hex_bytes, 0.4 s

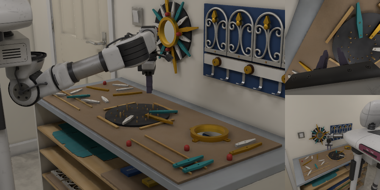R 15 486 1702, 0 100 0, -10 0 -100, 30. Base. Camera 569, -1 29 96, 100 3 0

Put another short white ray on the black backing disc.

5953C07C380B7EE90DBAA800800800
